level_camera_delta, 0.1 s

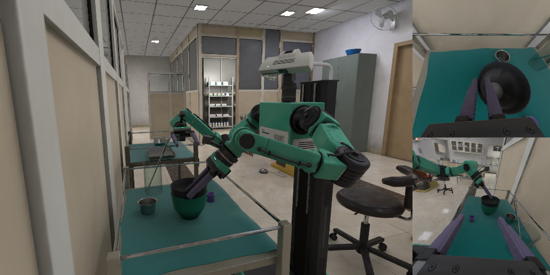R -85 198 1001, 28 30 -91, -96 0 -30, 80. L -51 283 670, -70 71 -3, -21 -17 96, 16. Camera 1164, 0 17 99, 100 1 0

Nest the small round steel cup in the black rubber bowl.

R500500500 L501497500
